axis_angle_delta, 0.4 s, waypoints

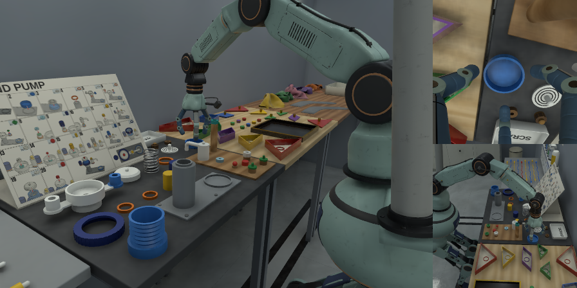R 573 -191 53, 0 0 -100, 30 95 0, 79, tips 0 -48 147, 41 23 147, -41 23 147. Base. Camera -79 701 376, 50 -81 -31, -84 -54 4

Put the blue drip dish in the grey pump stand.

position: 0.1 -0.1 -1.1; rotation: -0.12 -0.99 0.07 0.2; gripper: 8.0; thumb: 0.0 0.0 0.0; index: 0.1 0.0 0.0; middle: -0.1 0.0 0.0
base: 0.0 0.0 0.0
